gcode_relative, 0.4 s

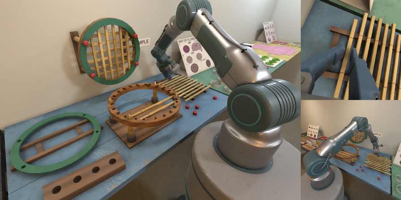R 716 -253 43, 8 -49 -87, -98 -18 1, 18. Base. Camera -91 427 516, 71 -45 -54, -53 -85 0

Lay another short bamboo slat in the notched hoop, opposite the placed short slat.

G91 G1 X5.1 Y1.7 Z-14.1
